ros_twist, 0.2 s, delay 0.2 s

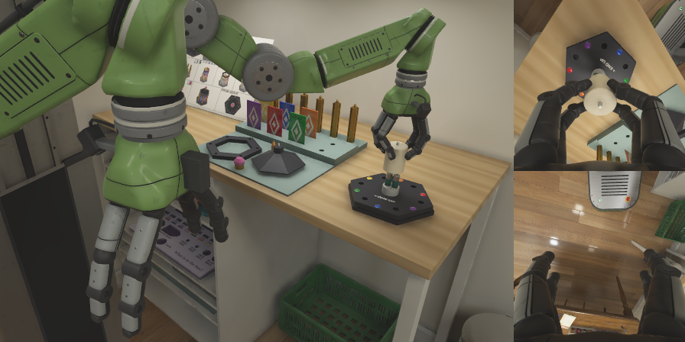R 362 -140 225, 0 0 -100, 0 100 0, 126, tips 18 -74 147, 18 74 147, -18 74 147, -18 -74 147. L 500 481 132, 0 0 -100, -87 -50 0, 20, tips 20 18 144, 18 -18 145, -18 -20 145, -18 21 145. Base. Camera 586 -384 501, -40 79 -46, 89 45 1

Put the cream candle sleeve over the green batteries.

right_twist: {linear: {x: 0.000, y: 0.000, z: 0.000}, angular: {x: 0.00, y: 0.00, z: 0.00}}
right_gripper: {position: 0.126}
right_thumb: {thumb_x: 0.000, thumb_y: 0.000, thumb_z: 0.000}
right_index: {index_x: 0.000, index_y: 0.000, index_z: 0.000}
right_middle: {middle_x: 0.000, middle_y: 0.000, middle_z: 0.000}
right_ring: {ring_x: 0.000, ring_y: 0.000, ring_z: 0.000}
left_twist: {linear: {x: 0.007, y: 0.006, z: -0.041}, angular: {x: -0.01, y: 0.02, z: 0.00}}
left_gripper: {position: 0.005}
left_thumb: {thumb_x: 0.000, thumb_y: 0.000, thumb_z: 0.000}
left_index: {index_x: 0.005, index_y: 0.000, index_z: 0.000}
left_middle: {middle_x: 0.000, middle_y: 0.000, middle_z: 0.000}
left_ring: {ring_x: 0.000, ring_y: 0.000, ring_z: 0.000}
cmd_vel: {linear: {x: 0.000, y: 0.000}, angular: {z: 0.00}}
